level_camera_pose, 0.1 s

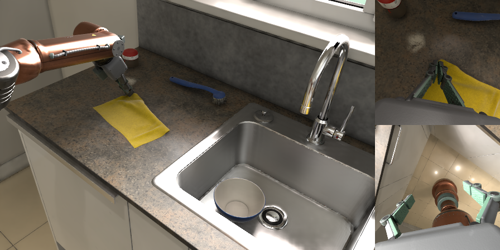R 65 430 17, 0 100 0, 9 0 -100, 138. L -180 638 1021, 27 88 40, 72 9 -68, 3. Camera 1580, 2 61 79, 100 -4 0
R516608254500600500509500400138 L455660505527588540572509432003

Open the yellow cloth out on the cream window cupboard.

L455660505527588540572509432018
